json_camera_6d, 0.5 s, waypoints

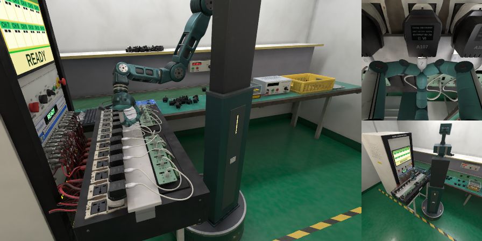R -225 19 886, 21 86 46, 20 -50 84, 5, tips 0 -12 135, 10 6 135, -7 4 134. Base. Camera 540, -2 -91 -41
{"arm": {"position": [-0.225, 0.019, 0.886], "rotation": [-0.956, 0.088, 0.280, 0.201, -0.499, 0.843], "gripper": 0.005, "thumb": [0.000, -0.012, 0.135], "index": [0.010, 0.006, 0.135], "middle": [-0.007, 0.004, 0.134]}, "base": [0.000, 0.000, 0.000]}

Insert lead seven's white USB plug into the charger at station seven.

{"arm": {"position": [-0.238, 0.017, 0.882], "rotation": [-0.956, 0.085, 0.279, 0.202, -0.497, 0.844], "gripper": 0.000, "thumb": [0.000, -0.007, 0.132], "index": [0.004, 0.002, 0.131], "middle": [-0.003, 0.002, 0.131]}, "base": [0.000, 0.000, 0.000]}
